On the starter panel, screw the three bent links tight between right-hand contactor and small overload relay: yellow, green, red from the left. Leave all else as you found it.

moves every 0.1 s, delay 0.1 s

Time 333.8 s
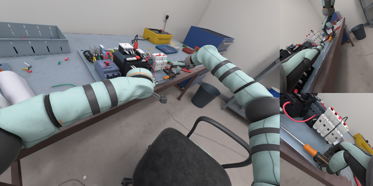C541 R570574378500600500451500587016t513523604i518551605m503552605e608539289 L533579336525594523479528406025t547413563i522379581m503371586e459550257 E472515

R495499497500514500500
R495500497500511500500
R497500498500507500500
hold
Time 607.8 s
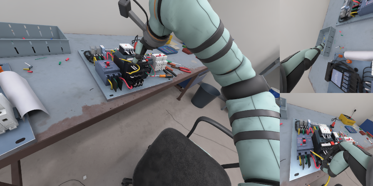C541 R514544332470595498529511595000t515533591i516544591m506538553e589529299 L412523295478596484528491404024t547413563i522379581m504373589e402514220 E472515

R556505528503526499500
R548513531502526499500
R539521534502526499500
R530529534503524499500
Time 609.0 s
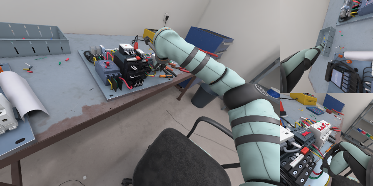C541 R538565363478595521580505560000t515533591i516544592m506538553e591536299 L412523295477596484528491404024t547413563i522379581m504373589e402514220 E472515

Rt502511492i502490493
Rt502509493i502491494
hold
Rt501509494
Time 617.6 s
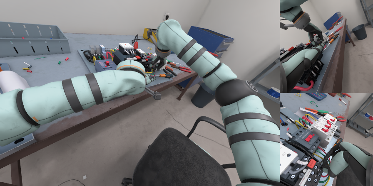C541 R535565366463593506582530549000t515533590i516544592m506538553e585536301 L526574333525594523479529407024t547413563i522379581m504373589e451550256 E472515

Rt500498500i500502500
Rt500497500i500503500
Rt500496500i499503500
Rt500494500i499506500m500499503
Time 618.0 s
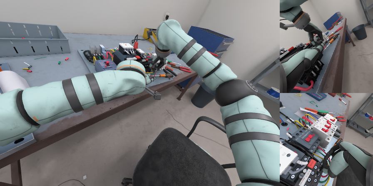C541 R535565366463593506582530549000t514531590i516546592m506538553e585536301 L526574333525594523479529407024t547413563i522379581m504373589e451550256 E472515

Rt501494500i499506500m500498506
Ri499506500m500498506
Rt500498500i499505500m499500506
R500496498t500499501
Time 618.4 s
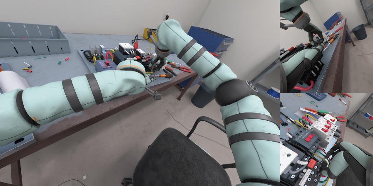C541 R535565366463593506582530549006t514525590i515552591m506536558e585536301 L526574333525594523479529407024t547413563i522379581m504373589e451550256 E472515

R502491498m500501503
R507485495i500499501m500500502
R513480491500498499500t500501500i500498500
R520480492501491497500t500502500i500497500 L500498498
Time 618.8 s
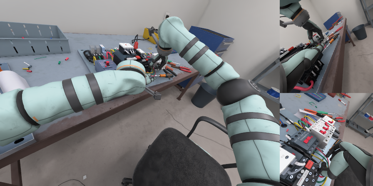C541 R537561365463593506582530550009t514524591i515554592m505537562e587533300 L526574333525594523479529407024t547413563i522379581m504373589e451550256 E472515

R525484500503481495500
R527490507504474493500t500502500
R527493510505471492500
R526494510505471492500
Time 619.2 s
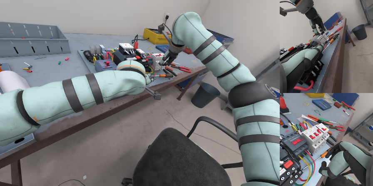C541 R548556366470595499565521573005t514527591i515552592m505536562e596535296 L526574333525594523479529407024t547413563i522379581m504373589e451550256 E472515

R526495510505471492500
R524496509505470492500
R521498509505470492500
R518500509505470492500
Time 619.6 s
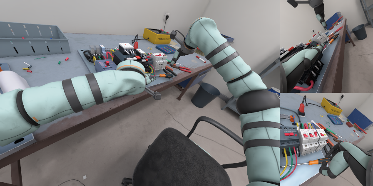C541 R560555371482598496528509596005t514527591i515552592m505536562e603537293 L526574333525594523479529407024t547413563i522379581m504373589e451550256 E472515

R514504507505471492500
R511507506505471492500
R509508506505470492500
R506506505504477494500
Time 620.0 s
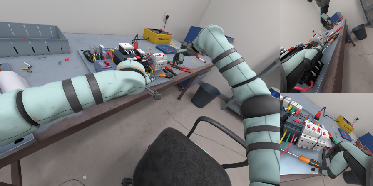C541 R566558375496600498484501599005t514527591i515552592m505536562e605540292 L526574333525594523479529407024t547413563i522379581m504373589e451550256 E472515

R502503502502489497500
hold
hold
hold
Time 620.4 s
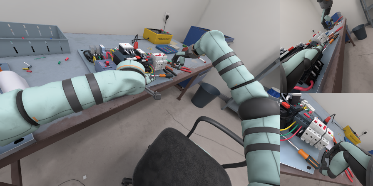C541 R567560377500600500469500595005t514527591i515552592m505536562e605541292 L526574333525594523479529407024t547413563i522379581m504373589e451550256 E472515

hold
hold
Rt500497503i499504505m500500503
Rt500487511i499515512m499503518
Rt500473514i501528513m498521536
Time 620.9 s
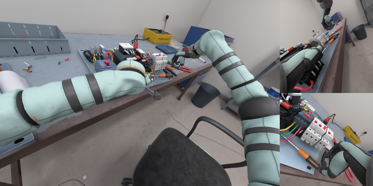C541 R567560377500600500469500595011t515523595i514558598m505536568e605541292 L526574333525594523479529407024t547413563i522379581m504373589e451550256 E472515

Rt499470510i503530507m498541538
Rt498474502i503519501m499549524
Ri503510498
Rm500518500
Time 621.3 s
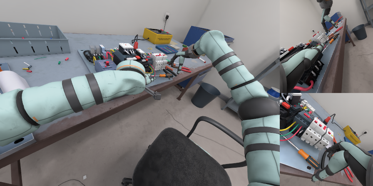C541 R567560377500600500469500595081t513491604i517587605m503583606e605541292 L526574333525594523479529407024t547413563i522379581m504373589e451550256 E472515

hold
hold
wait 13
R499499498t500508501i500492501m500496500
R498501499t500514501i500486501m500490500
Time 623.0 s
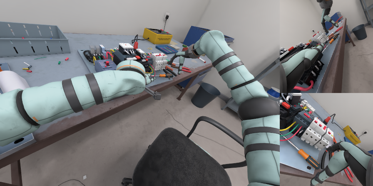C541 R567560376500600500469500595081t513491604i518587604m503588605e605541292 L526574333525594523479529407024t547413563i522379581m504373589e451550256 E472515

R498503500t500515501i500485501m500488500
R498503500t500513500i500487500m500488500
R499503499t500513500i500487500m500488500
R499503499t500506500i500495500m500488500
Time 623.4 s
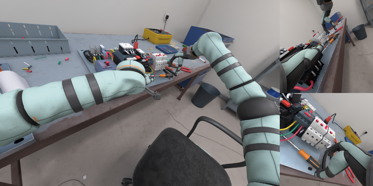C541 R567562377500600500469500595051t513508604i518569605m503574605e605542292 L526574333525594523479529407024t547413563i522379581m504373589e451550256 E472515

R498502500t500506500i500495500m500493500
R498503500t500504500i500497500m500495500
R499507499m500499500
R500511498t501516497i500489498m500495499
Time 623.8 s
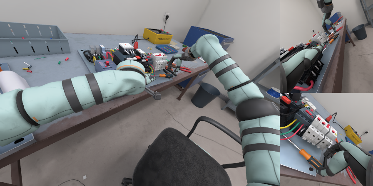C541 R566565378500600500469500595038t513514604i518564605m503566605e605543292 L526574333525594523479529407024t547413563i522379581m504373589e451550256 E472515

R500513498t500502500i500498500m500499500
R500512498t500498500i500502500m500499500
R499510498i500505501
R499507498
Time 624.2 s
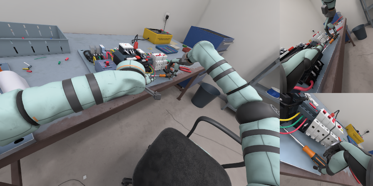C541 R566571377500600500469500595034t513517604i518563605m503564605e607545291 L526574333525594523479529407024t547413563i522379581m504373589e451550256 E472515

R500505499
R500504499
hold
hold
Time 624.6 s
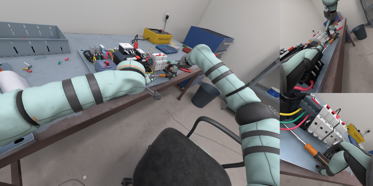C541 R566574377500600500469500595036t513515604i518563605m503564605e607546291 L526574333525594523479529407024t547413563i522379581m504373589e451550256 E472515

R500498498
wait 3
R499499499
hold
hold
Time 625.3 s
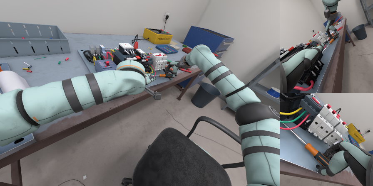C541 R566574378500600500469500595036t513515604i518563605m503564605e607546291 L526574333525594523479529407024t547413563i522379581m504373589e451550256 E472515

Rt500502500i500497500m500498500
Rt500505500i500495500m500495500
hold
Rt500504500i500495500m500495500
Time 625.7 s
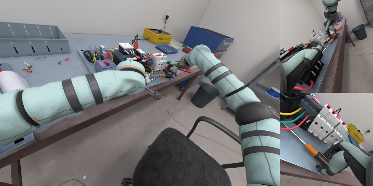C541 R566574378500600500469500595029t513519604i518560605m503560605e607546291 L526574333525594523479529407024t547413563i522379581m504373589e451550256 E472515

Rt500503500i500495500m500495500
Rt500503500i500494500m500495500
Rt500503500i500494500m500495500
Rt500503500i500494500m500495500
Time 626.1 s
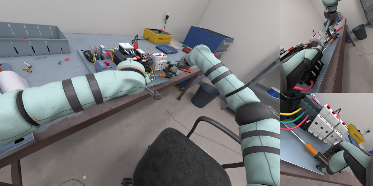C541 R566574378500600500469500595021t513522604i518555606m503555605e607546291 L526574333525594523479529407024t547413563i522379581m504373589e451550256 E472515

R500499498t500499500i500493500m500501500
Rt499500500i500496500m500499500
Rt501514496i500490496m500495498
Rt503529489i499483492m501490496
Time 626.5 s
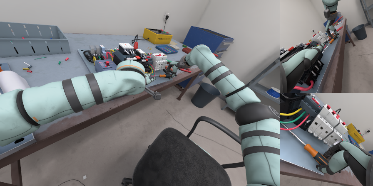C541 R566574378500600500469500595019t512521604i518552606m503553605e607546291 L526574334525594523479529407024t547413563i522379581m504373589e451550256 E472515

Rt505537482i499477488m501488494
Rt504530485m501490495
Rt503517492i499483492m500494498
Rt504514494i500482491m500495499
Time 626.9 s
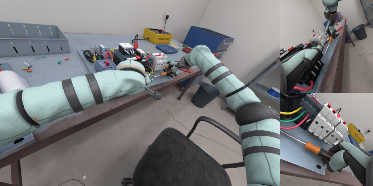C541 R566574377500600500469500595000t512540599i517544603m504544601e607546291 L526574333525594523479529407024t547413563i522379581m504373589e451550256 E472515

Rt504515493i499481490m500495499
Rt504517491i499480489m500494498
Rt505519490
Rt501500500i500506502m500489491
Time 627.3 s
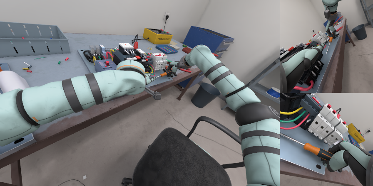C541 R566574377500600500469500595000t512539600i517542603m504541602e607546291 L526574333525594523479529407024t547413563i522379581m504373589e451550256 E472515

Rt501500500i500509502m501488490
Ri500511502
Rt499501500m500490490
Ri500502501m501489488
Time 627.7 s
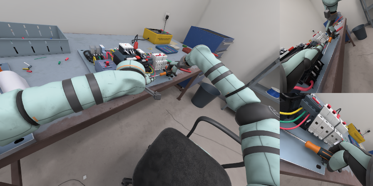C541 R566574377500600500469500595000t514538600i517552605m504532594e607546291 L526574333525594523479529407024t547413563i522379581m504373589e451550256 E472515

Ri500495500m500488487
Ri500492499m500490486
Rt498502499
Ri500497500m500494490
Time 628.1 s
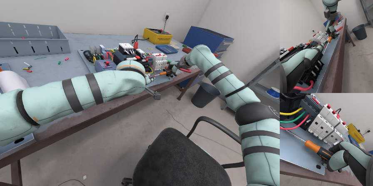C541 R566574378500600500469500595000t514537601i517546605m504525585e607546291 L526574333525594523479529407024t547413563i522379581m504373589e451550256 E472515

Ri500501501
hold
Rm500496494
Rm500496493
Rt495478504
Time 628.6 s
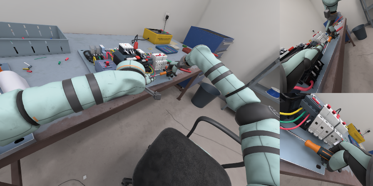C541 R566574378500600500469500595000t514537600i517547605m504524584e607546291 L526574333525594523479529407024t547413563i522379581m504373589e451550256 E472515

Rt495477504
hold
Ri500498499m500496492
Rt497493500m500497493
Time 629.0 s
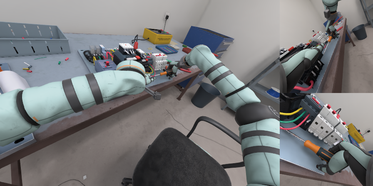C541 R566574378500600500469500595004t512517605i517546605m504520578e607546291 L526574333525594523479529407024t547413563i522379581m504373589e451550256 E472515

Rt497490499
Rt498487499
Rt499489499
Rt500501500
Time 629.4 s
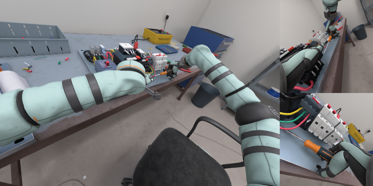C541 R566574377500600500469500595012t509506604i517544604m504518572e607546291 L526574333525594523479529407024t547413563i522379581m504373589e451550256 E472515

Rt500507501
Rt500509501
hold
hold
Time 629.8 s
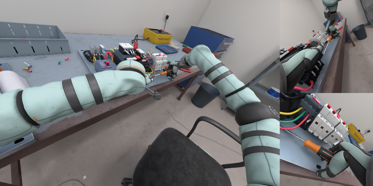C541 R566574377500600500469500595008t509511605i517544604m504518572e607546291 L526574333525594523479529407024t547413563i522379581m504373589e451550256 E472515

R502497499502500493500
R503497499505500485500
R503497499506500482500
R503497500505500484500
